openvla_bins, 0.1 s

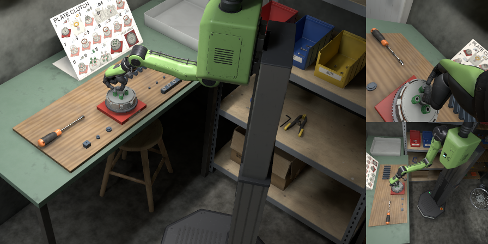R -280 -132 2089, -4 73 69, -92 -29 26, 0, tips 17 36 106, 19 57 108, 7 45 70, -10 42 62. Base. Camera 2317, 4 -73 -69

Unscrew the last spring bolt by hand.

128 128 128 128 128 128 0 128 128 128 128 128 128 128 128 128 128 128 128 128 128 128
